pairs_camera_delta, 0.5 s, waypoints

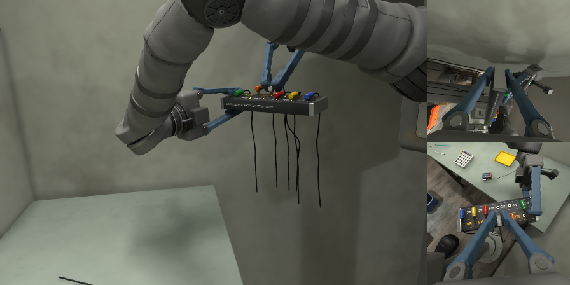R 126 -127 782, -36 89 -26, -78 -14 61, 9. L 50 -98 841, 76 -30 58, -14 -94 -30, 24. Camera 417, -5 -96 -28

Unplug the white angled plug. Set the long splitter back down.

R: position x=+1 y=+2 z=+0 rotation rx=+0.0 ry=+0.0 rz=-0.1 grip=+15 | L: position x=+0 y=+1 z=+0 rotation rx=-0.8 ry=+0.3 rz=-1.2 grip=-24
